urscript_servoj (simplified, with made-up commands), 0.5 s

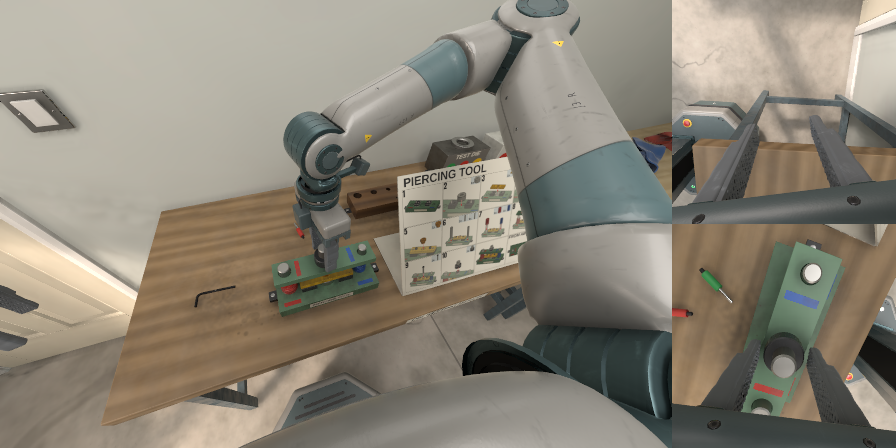R joints 111 27 -103 134 -79 75 3, 401 -79 995, 0 0 -100, -98 -19 0, 55. L joints -29 98 32 124 97 -88 -40, 421 481 990, 0 0 -100, 98 21 0, 60. Torso joints 686. Base. Head -17 48. Camera 129 -21 1409, 63 -20 -75, -30 -96 0
right: servoj([1.9309, 0.4696, -1.7945, 2.3417, -1.3780, 1.3136, 0.0533])
right: rq_move(146)
left: servoj([-0.5027, 1.7167, 0.5536, 2.1617, 1.7002, -1.5374, -0.7015])
left: rq_move(136)
set_torso([0.686])
set_base([0.000, 0.000, 0.0000])
set_head([-0.2997, 0.8449])

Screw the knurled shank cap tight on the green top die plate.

right: servoj([1.8552, 0.4830, -1.7094, 2.3420, -1.3949, 1.3954, -1.2076])
left: servoj([-0.5017, 1.7172, 0.5543, 2.1613, 1.7013, -1.5384, -0.7015])
set_base([0.000, 0.000, -0.0003])
